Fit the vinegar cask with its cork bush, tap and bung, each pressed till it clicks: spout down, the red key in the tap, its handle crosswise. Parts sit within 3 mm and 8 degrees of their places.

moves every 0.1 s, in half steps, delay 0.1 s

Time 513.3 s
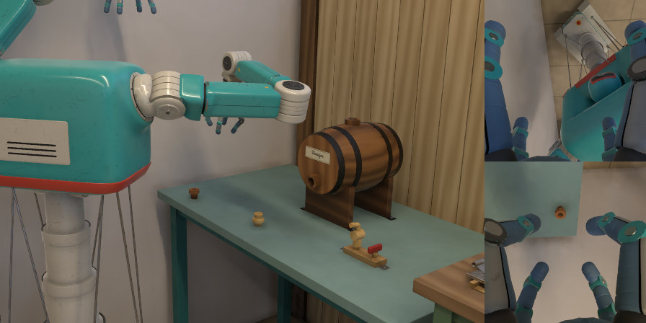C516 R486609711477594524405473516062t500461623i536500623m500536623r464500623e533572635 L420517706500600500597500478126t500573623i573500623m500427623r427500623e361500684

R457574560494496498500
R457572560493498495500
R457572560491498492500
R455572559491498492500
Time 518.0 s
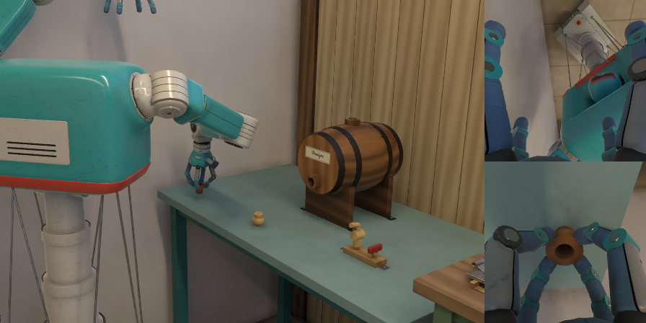C516 R469665743490599514402487518030t500478622i520500622m500521622r479500623e503600671 L420517706500600500597500478126t500573623i573500623m500427623r427500623e361500684

R581484448533502519500
R585486445534502517500
R588488442535504515500
R590488437534506512500
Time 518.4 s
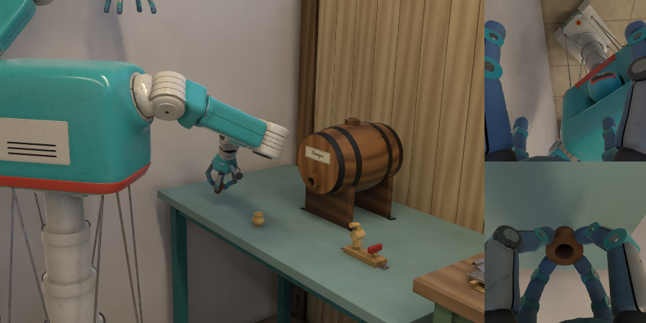C516 R487662732477590538406470514030t500478622i520500622m500521622r479500623e522600645 L420517706500600500597500478126t500573623i573500623m500427623r427500623e361500684

R591486435535508509500
R589486436537512505500
R585486434535514500500
R580488436534514497500
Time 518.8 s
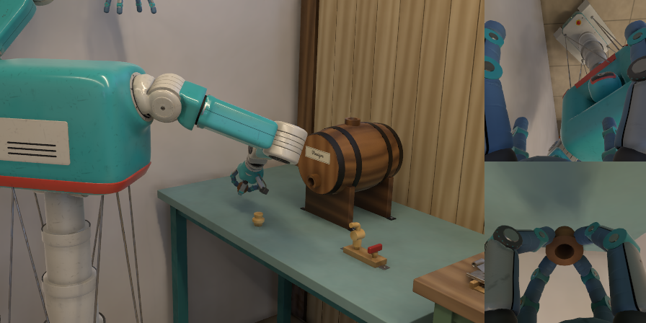C516 R507659718475574562409461510030t500478622i520500622m500521622r479500623e530595618 L420517705500600500597500478126t500573623i573500623m500427623r427500623e361500684

R574488438535516495500
R567486442533518495500e492486423
R559486445530520491500e479514421
R555488448529522488500e454552410
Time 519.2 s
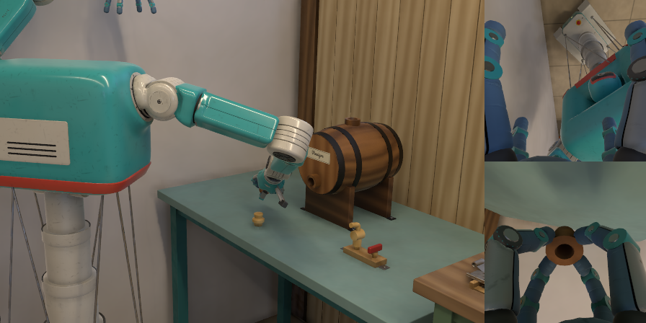C516 R523656705486557581409461512030t500478622i520500622m500521622r479500623e531589600 L420517705500600500597500478126t500573623i573500623m500427623r427500623e361500684

R550488450526524490500e448560419
R545488450524526489500
R536488457523528486500e458534447
R528488460522528485500e476508464
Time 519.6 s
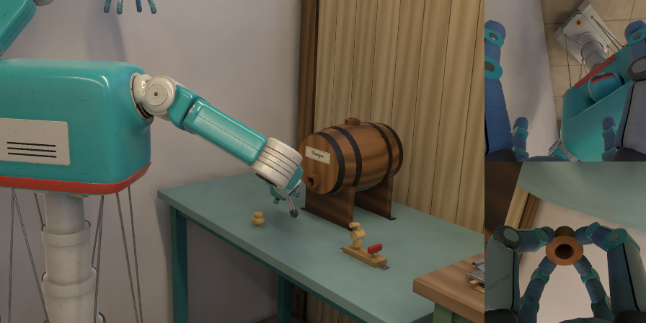C516 R535652694507540592408466521030t500478622i520500622m500521622r479500623e520600582 L420517705500600500597500478126t500573623i573500623m500427623r427500623e361500684

R523486466521530487500e481508474
R518488469518532488500
R512488472516532487500
R510488476516532489500
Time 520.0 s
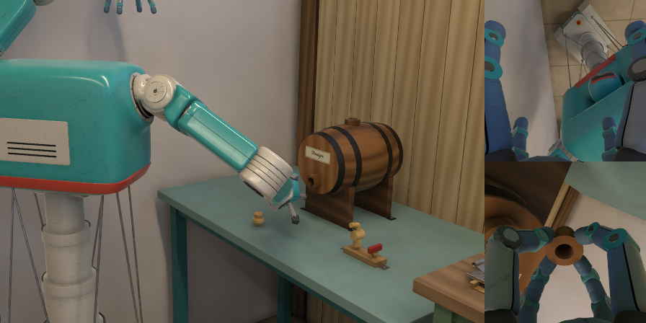C516 R541650686531524592412471537030t500478622i520500622m500521622r479500623e515602575 L420517705500600500597500478126t500573623i573500623m500427623r427500623e361500684

R507488479515534491500
R503488482513534490500
R499488487513536490500
R498490490510536491500
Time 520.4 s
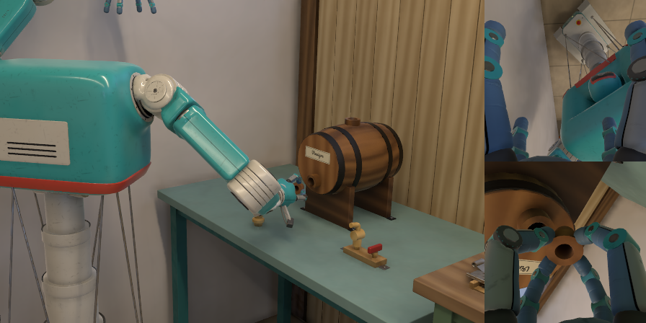C516 R544647681555511583422473556030t500478622i520500622m500521622r479500623e508610573 L420517705500600500597500478126t500573623i573500623m500427623r427500623e361500684

R499490493508534492500i473499484m499474485r528499483
R499490497507532494500
R500492500506528496500
R501494503503522497500
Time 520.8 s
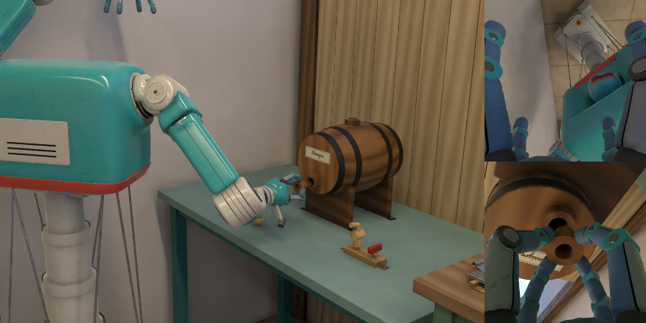C516 R544645679576502566437473573030t500478622i520500622m500521622r479500623e500621577 L420517705500600500597500478126t500573623i573500623m500427623r427500623e361500684

R501496503503512499500
hold
hold
R502498501
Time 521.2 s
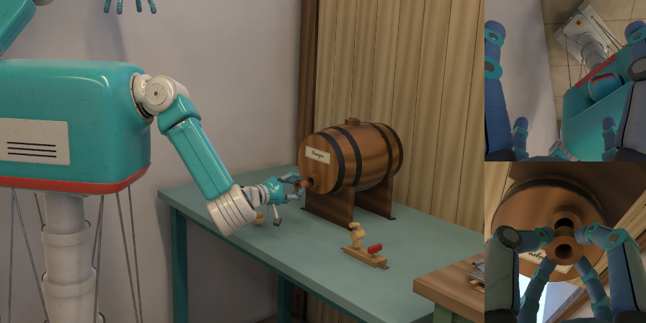C516 R544645679582500557445472579030t500478622i520500622m500521622r479500623e496626580 L420517705500600500597500478126t500573623i573500623m500427623r427500623e361500684

R505496504
R508494506499500502500
R510494507
R508496506
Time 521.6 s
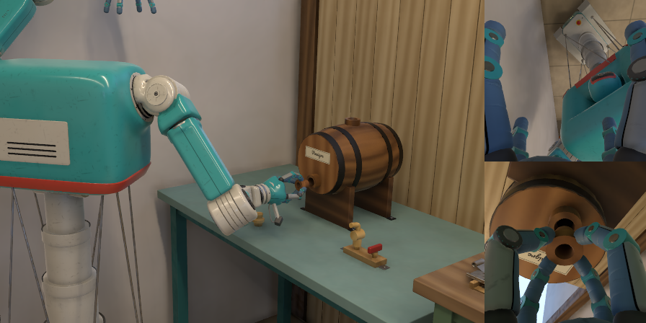C516 R545645680582501557445472579030t500478622i520500622m500521622r479500623e497625581 L420517705500600500597500478126t500573623i573500623m500427623r427500623e361500684

R508496506498498499500
R508496506
R508496506e512496507
R508498506
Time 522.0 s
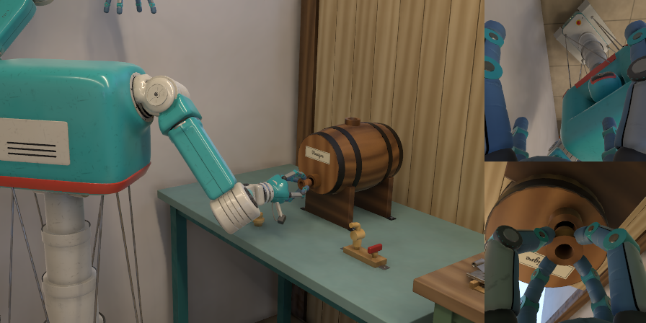C516 R547644682581501558444473579030t500478622i520500622m500521622r479500623e499625582 L420517705500600500597500478126t500573623i573500623m500427623r427500623e361500684

R508498506499500502500
R508498506
R508498506
R508498506
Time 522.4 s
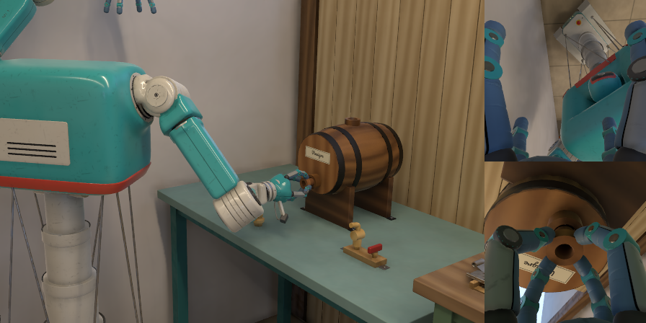C516 R549644683581502558445473579030t500478622i520500622m500521622r479500623e500625584 L420517705500600500597500478126t500573623i573500623m500427623r427500623e361500684

R508498506
R510498507
R510496507
R508496506i473499484m499474485r528499483
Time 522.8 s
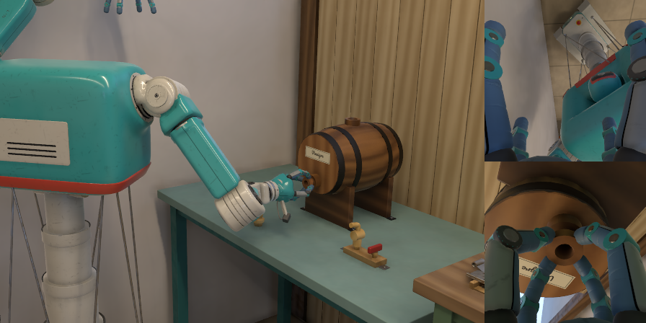C516 R551644685581502558445473579030t500478622i520500622m500521622r479500623e501625585 L420517705500600500597500478126t500573623i573500623m500427623r427500623e361500684

R508498506i473499484m499474486r528499483
R508498506i473499484m499474486r528499483
R510498507i473499484m499474485r528499483
R514498508i473499484m499474485r528499483
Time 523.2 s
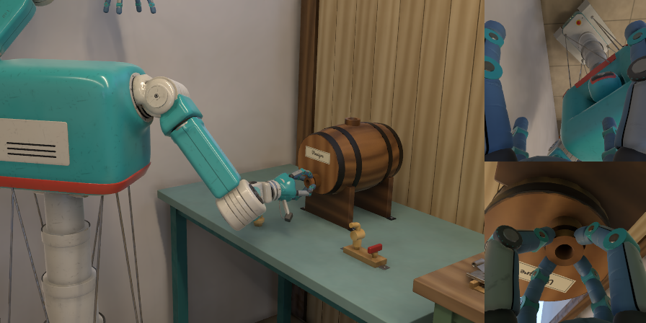C516 R553644686581502558445473579029t500478622i521500622m500521622r479500622e502625586 L420517705500600500597500478126t500573623i573500623m500427623r427500623e361500684

R517498512t500518491i473499484m499474485r528499483
R520498513i473499484m499474486r528499484
R524498515m500473484r527500485
R527498518
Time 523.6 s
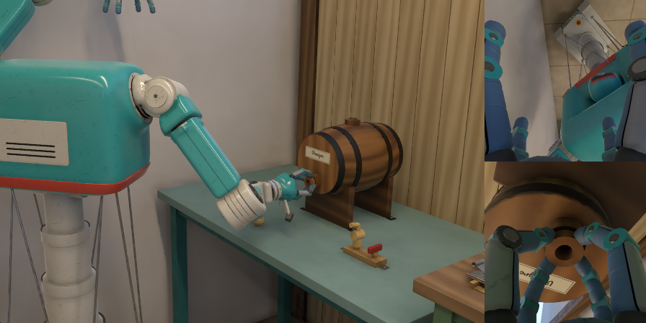C516 R553644686581502558445473579029t500478622i520500622m500521622r479500622e502625587 L419517705500600500597500478126t500573623i573500623m500427623r427500623e361500684

R531498520
R504500502
hold
hold
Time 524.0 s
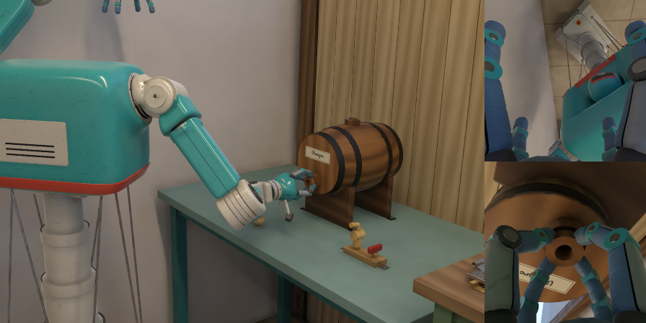C516 R553644686581502558445473579029t500478622i520500622m500521622r479500622e502625587 L419517705500600500597500478126t500573623i573500623m500427623r427500623e361500684

hold
hold
hold
R501496498
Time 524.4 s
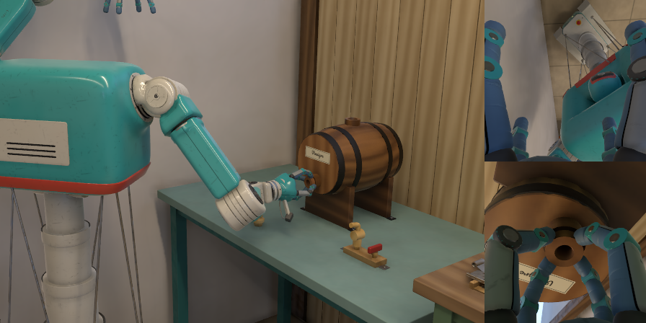C516 R553644686582502558445473579029t500478622i520500622m500521622r479500622e502625587 L420517705500600500597500478126t500573623i573500623m500427623r427500623e361500684

R497496497
R497498497
hold
hold
hold
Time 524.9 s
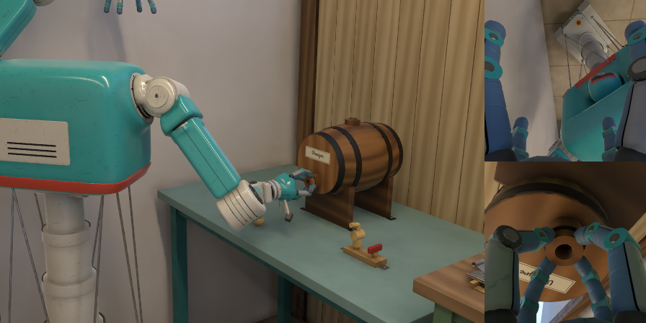C516 R553644686582502558445473579029t500478622i520500622m500521622r479500622e502625586 L420517706500600500597500478126t500573623i573500623m500427623r427500623e361500684

Rt500514493i479500489m500479489r521500489
R495498496t500505498i492500497m500492497r508500497
Rt500499500i501500500m500501500r499500500
Rt500498500i502500500m500502500r498500500
Rt500497500i503500500m500503500r497500500
Rt500496500i503500500m500503500r497500500
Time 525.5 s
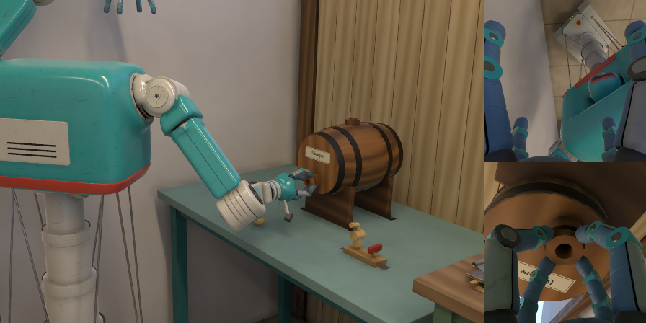C516 R552644686582502558445473579034t500476622i523500623m500523623r476500623e502625586 L420517705500600500597500478126t500573623i573500623m500427623r427500623e361500684

Rt500490500i511500500m500511500r490500500
Rt500492500
hold
Rt500498500r496500500
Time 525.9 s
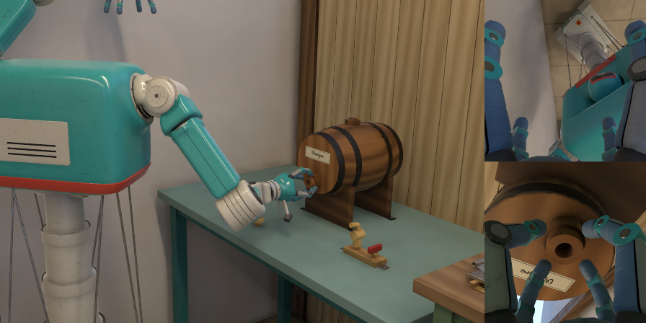C516 R552644685581502558445473579052t500467622i532500623m500532623r468500623e501625586 L420517705500600500597500478126t500573623i573500623m500427623r427500623e361500684

R491496492t500492501i509500501m500508501r491500501
R472496479499502502500t500489501i511500501m500511501r489500501
R468494469497506507500i510500500m500510500r490500500
R482492466493510517500
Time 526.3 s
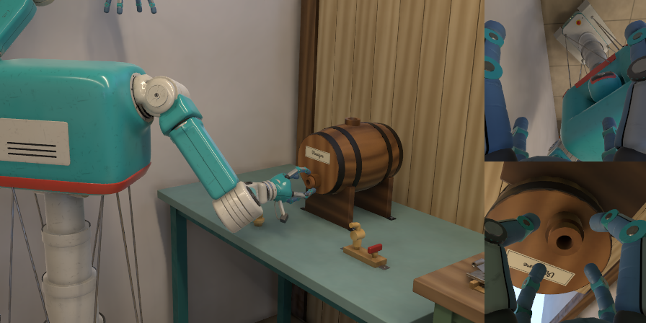C516 R548644683582503557446472580069t500458623i541500624m500541624r460500624e500625584 L420517705500600500597500478126t500573623i573500623m500427623r427500623e361500684

R498490464490512524500
R508490462487514529500m500501500
R516490459487514531500
R523490456487514531500
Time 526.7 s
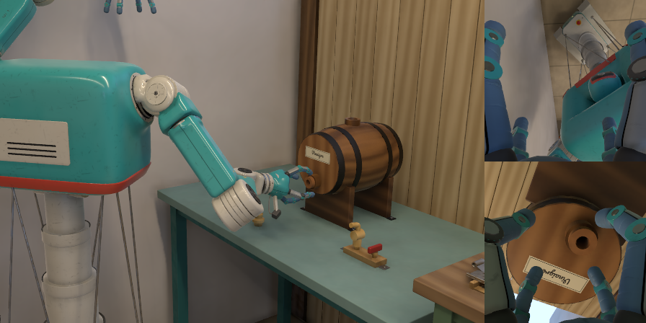C516 R548643674585524548460470587076t500455623i545500623m500545623r456500623e500622578 L420517705500600500597500478126t500573623i573500623m500427623r427500623e361500684

R531490454488512534500e535454480
R532492455489512535500e535448478
R535492454489510535500e533444479
R537492455491510535500e529444478
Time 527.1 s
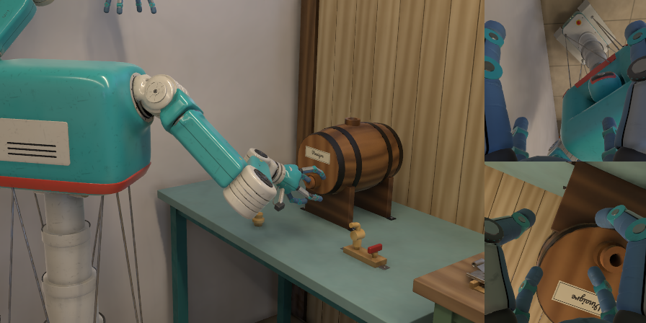C516 R555642664579549536476471592076t500455623i545500623m500545623r455500623e507612574 L420517705500600500597500478126t500573623i573500623m500427623r427500623e361500684

R537494455491508535500
R537496455489508535500
R539496456489508535500
R538496458491508535500
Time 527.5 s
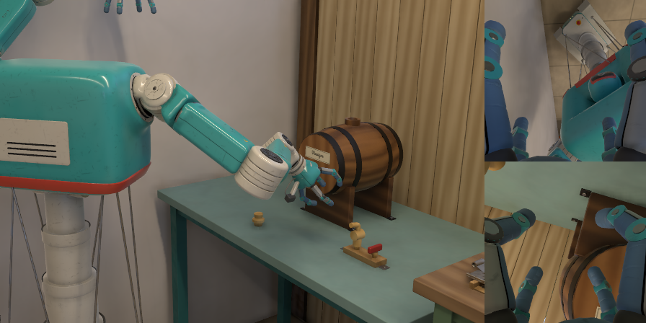C516 R563642654565571527489473596076t500455623i545500623m500545623r455500623e513599569 L420517705500600500597500478126t500573623i573500623m500427623r427500623e361500684

R539496460491508535500
R538498462489506535500
R536500463489506535500
R536500463489508536500
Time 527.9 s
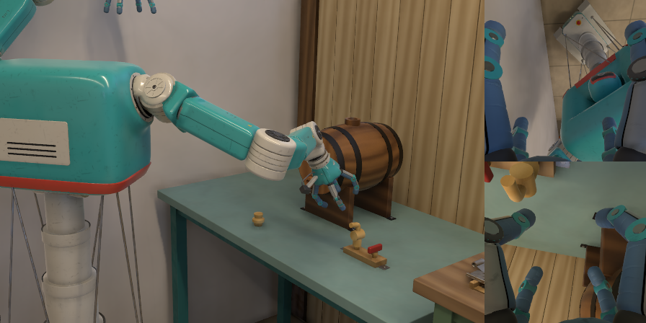C516 R571642645545587518501480598076t500455623i545500623m500545623r455500623e518589569 L420517705500600500597500478126t500573623i573500623m500427623r427500623e361500684

R535500465489508536500
R533502469489508535500
R532506470489506535500
R529508473490506533500
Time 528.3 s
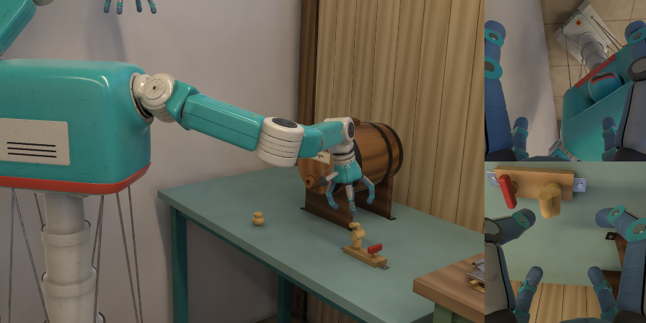C516 R578643637520598508512490599076t500455623i545500623m500545623r455500623e523583575 L420517705500600500597500478126t500573623i573500623m500427623r427500623e361500684

R523510477490506528500
R515512485491506520500
R508508492494504513500
R503502497
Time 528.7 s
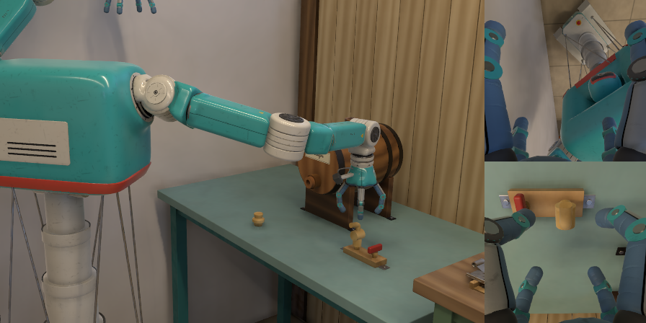C516 R582645633501600501517499598076t500455623i545500623m500545623r455500623e528583584 L420517705500600500597500478126t500573623i573500623m500427623r427500623e361500684

hold
hold
hold
R496512498t500504500i496500500m500496500r504500500
R493528497t500505500i495500500m500495500r505500500
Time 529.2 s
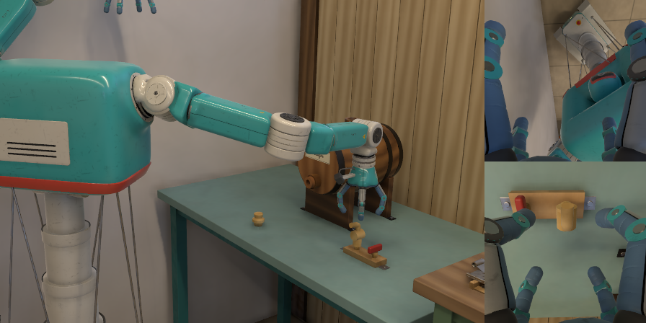C516 R582646633500600500517500598076t500455623i545500623m500545623r455500623e528583586 L420517705500600500597500478126t500573623i573500623m500427623r427500623e361500684

R493542497t500505500i495500500m500495500
R494550499t500505500i495500500m500495500r505500500
R496554500t500505500i495500500m500495500r505500500
R497552501t500505500i495500500m500495500r505500500
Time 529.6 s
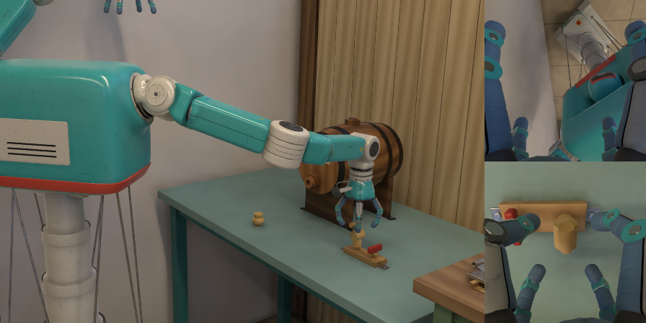C516 R581656632500600500518500598065t500461623i539500623m500539623r461500623e527588586 L420517705500600500597500478126t500573623i573500623m500427623r427500623e361500684

R500546500t500506500i495500500m500495500r505500500
R500540500t500506500i495500500m500495500r505500500
R498526499t500506500i495500500m500495500r505500500
R498514499t500506500i495500500m500495500r505500500
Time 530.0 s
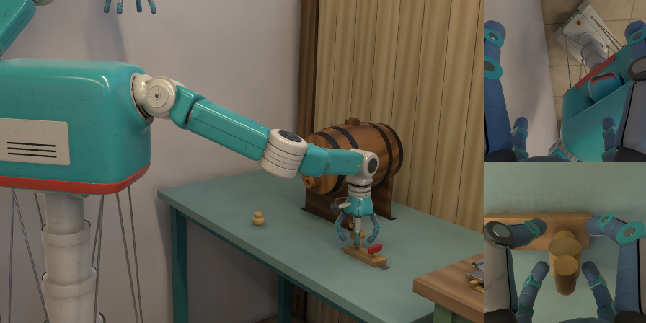C516 R581666632500600500518500598052t500468623i534500623m500534623r466500623e526594589 L420517705500600500597500478126t500573623i573500623m500427623r427500623e361500684

R501506498t500506500i495500500m500495500r505500500
R501500498499500502500t500506500i495500500m500495500r505500500
Rt500506500i495500500m500495500r505500500
Rt500506500i495500500m500495500r505500500
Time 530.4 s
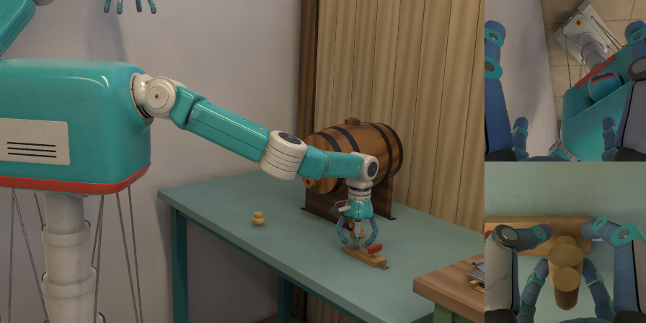C516 R581668632500600500518500598040t500475623i528500623m500528623r472500623e526595590 L420517705500600500597500478126t500573623i573500623m500427623r427500623e361500684

Rt500506500i495500500m500495500r505500500
Rt500506500i495500500m500495500r505500500
Rt500506500i495500500m500495500r505500500
Rt500506500i495500500m500495500r505500500
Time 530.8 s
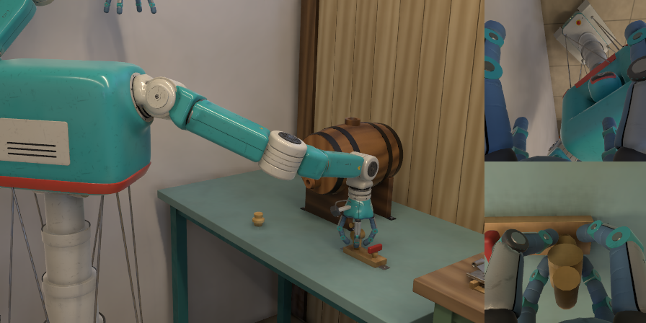C516 R581668632500600500518500598027t500483623i523500623m500523623r477500623e526595590 L420517705500600500597500478126t500573623i573500623m500427623r427500623e361500684

Rt500506500i495500500m500495500r505500500
Rt500506500i495500500m500494500r505500500
Rt500500499i495500500m500499499r505500500
Ri495500500r500500499
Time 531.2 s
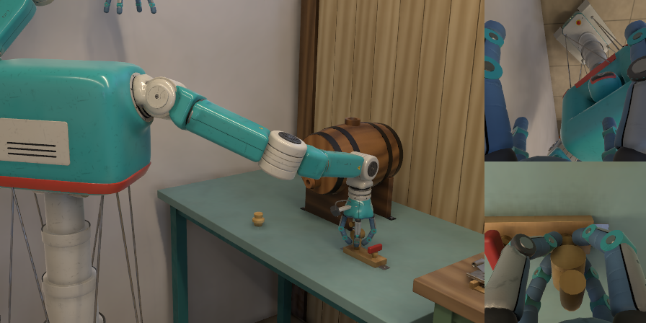C516 R581668632500600500518500598020t500487625i518500623m500520624r481500624e526595590 L420517705500600500597500478126t500573623i573500623m500427623r427500623e361500684

Ri495500500
Rt500503499i499500499m500497499r503500499
R500494500t500516492i480500488m500477489r523500488
R499474502501500498500t500526483i468500475m500464476r536500475
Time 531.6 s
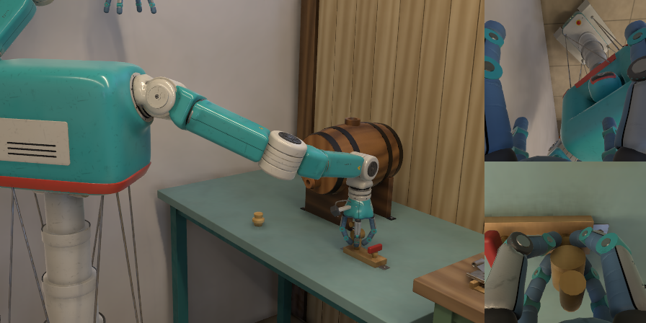C516 R581668632499600500518500598021t500486623i515500623m500521623r481500623e526595590 L420517705500600500597500478126t500573623i573500623m500427623r427500623e361500684

R496454505502500494500t500528479i464500469m500461469r539500469
R481454520508500486500i465500470
R467462536514500478500t500526481i466500471r537500470
R455468548516500472500t500525481
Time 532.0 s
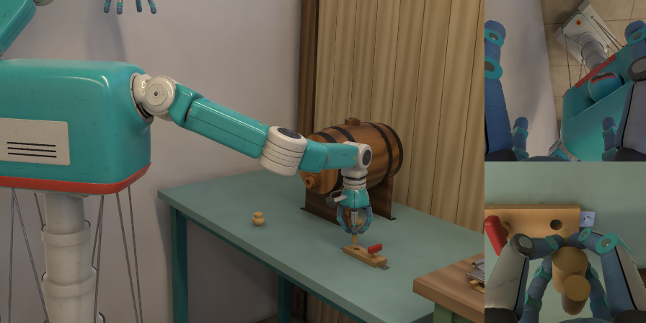C516 R578660636507600504517495598017t500489622i513500622m500519623r484500622e525591585 L420517705500600500597500478126t500573623i573500623m500427623r427500623e361500684

R448474556517500470500
R444478559520502469500
R444478559520502469500
R447482553518502469500
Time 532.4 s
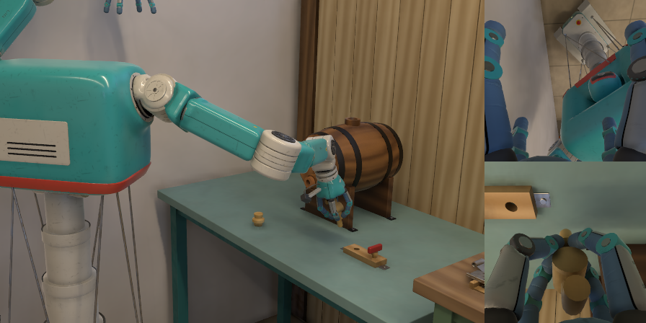C516 R567655648530594517515478596017t500489622i513500622m500519623r484500622e521591576 L420517705500600500597500478126t500573623i573500623m500427623r427500623e361500684

R447484551520504469500
R448484550520504469500
R452484545517502470500
R454486541517502470500
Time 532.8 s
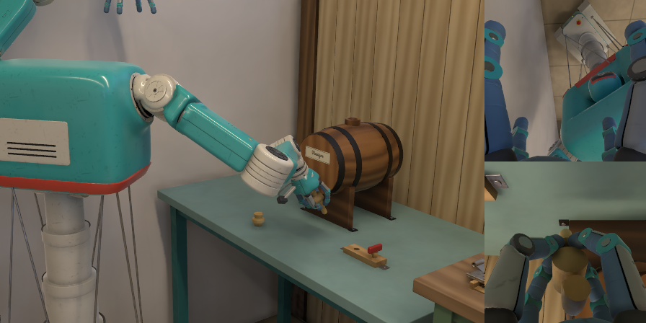C516 R556651660552581529509462592017t500489622i513500622m500519623r484500622e516600574 L420517705500600500597500478126t500573623i573500623m500427623r427500623e361500684

R456486537520502469500
R460488533520502469500
R464490528518500469500
R467490525519498467500
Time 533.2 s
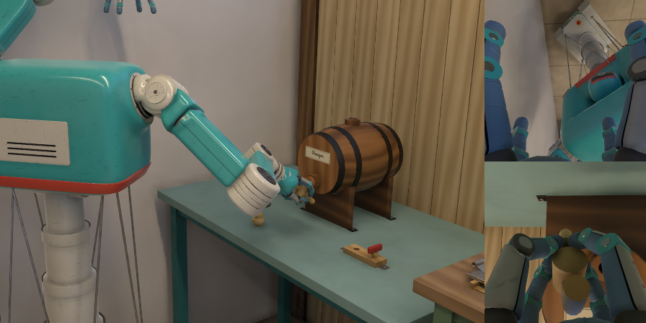C516 R547649669569562538500447585017t500489622i513500622m500519623r484500622e509612576 L420517705500600500597500478126t500573623i573500623m500427623r427500623e361500684

R469490521520498469500
R473490517520498469500e457538499
R477490512520498469500e458530497
R481494509522496470500t500525482i466501471m499461469r537501470
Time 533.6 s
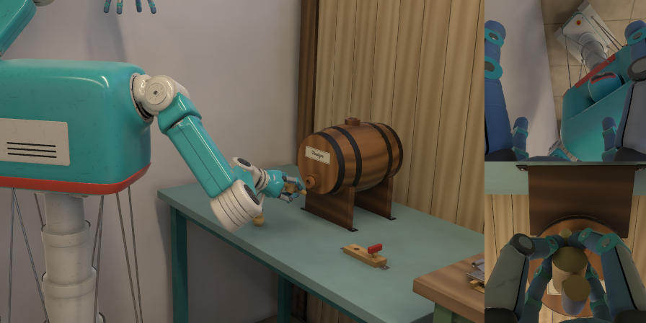C516 R541646673580537547485437576017t500489622i513500622m500519623r484500622e499622577 L420517705500600500597500478126t500573623i573500623m500427623r427500623e362500684

R486494507522494470500i466501471m499461469r537501470
R491494505521494472500i466501471m499461469r537501470
R496496505519492476500i466502471m499461469r537502470
R502496505515494480500i466502471m499461469r537502470
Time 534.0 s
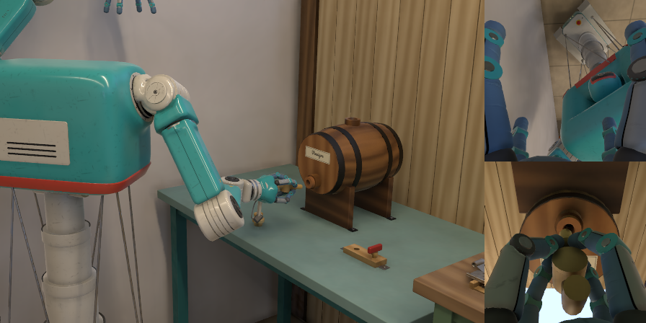C516 R539645675583511555468430564017t500489622i513500622m500519623r484500622e489627576 L420517705500600500597500478126t500573623i573500623m500427623r427500623e361500684

R507498505511496485500i466502471m499461469r537502470
R505498504506498492500i466502471m499461468r537502470
Ri466502471m499461468r537502470
Ri466502471m499461468r537502470
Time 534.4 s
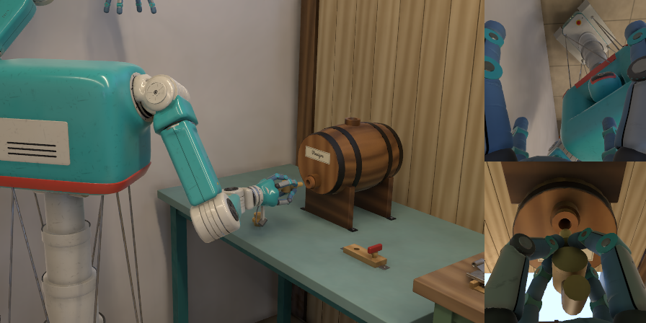C516 R540645677582500558459429558017t500489622i513500622m500519623r484500622e487629577 L420517705500600500597500478126t500573623i573500623m500427623r427500623e361500684

R501496498i466502471m499461468r537502470
Ri466502471m499461468r537502470
Ri466502471m499461468r537502470
R502498501501498498500i466502471m499461468r537502470
R506498502502498496500i466502471m499461468r537502470
R509498504502498496500i466502471m499461468r537502470
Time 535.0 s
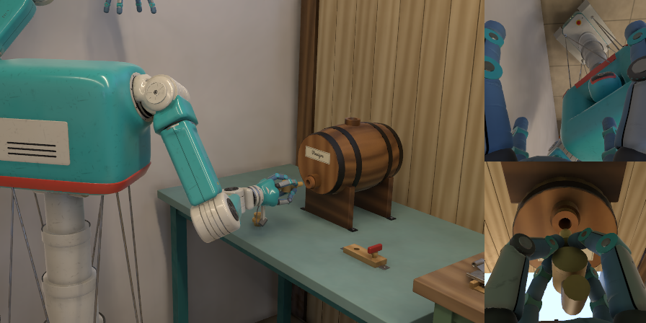C516 R540645677582500558459430558017t500489622i513500622m500519623r484500622e487629577 L420517705500600500597500478126t500573623i573500623m500427623r427500623e361500684

R511498505502498496500i466502471m499461468r537502470
R511500505502498496500i466502471m499461468r537502470
R509500504i466502471m499461468r537502470
R508498506499498497500t500524482i466502471m499461468r537502470
